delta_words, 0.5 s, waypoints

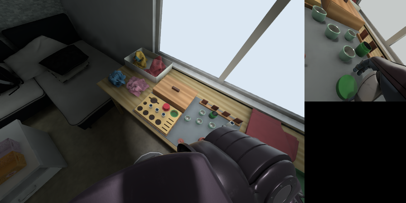R 496 731 189, 0 100 0, -1 0 100, 66, tips 13 0 104, 20 78 106, 5 78 105, -8 34 55, -18 33 50. Base. Head -21 57. Camera 1510, 0 84 54, 100 0 0

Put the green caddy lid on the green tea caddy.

R left 1 down 17t500500500i500500500m500500500r500500500l500500500 E501500
